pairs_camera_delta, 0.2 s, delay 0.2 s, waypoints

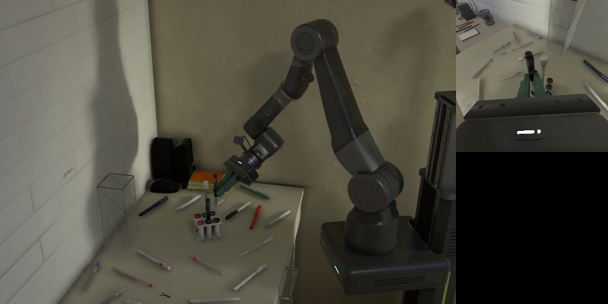R -29 120 1670, -72 67 -21, -54 -34 77, 8. Base. Camera 977, -1 -90 -43

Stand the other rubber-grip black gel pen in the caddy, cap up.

position x=-1 y=+14 z=+6 rotation rx=+0.1 ry=-0.1 rz=-0.2 grip=-8 | base forward=+0 left=-1 turn_left=+0.0
